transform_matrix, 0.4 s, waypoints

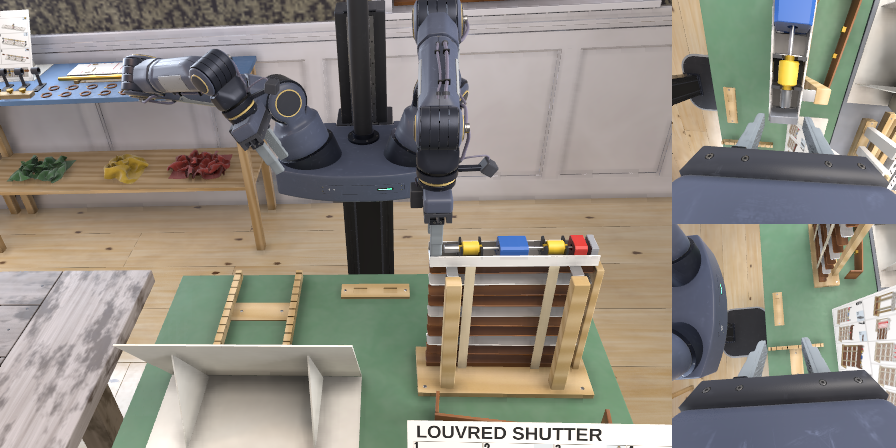R 390 -158 404, 0 47 -88, 100 0 0, 50. L 592 153 349, 0 0 -100, 100 0 0, 55. Base. Camera 1456 75 1019, -80 -9 -59, -7 100 -7
right matrix: -0.002 1.000 0.003 0.390 0.883 0.001 0.469 -0.158 0.469 0.004 -0.883 0.404; gripper: 0.050
left matrix: 0.001 1.000 0.000 0.592 1.000 -0.001 0.002 0.153 0.002 0.000 -1.000 0.349; gripper: 0.055
base: 0.000 0.000 0.000

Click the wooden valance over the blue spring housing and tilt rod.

right matrix: -0.003 1.000 0.003 0.390 0.884 0.001 0.468 -0.158 0.468 0.004 -0.884 0.404
left matrix: 0.002 1.000 0.001 0.530 1.000 -0.002 0.001 0.137 0.001 0.001 -1.000 0.406
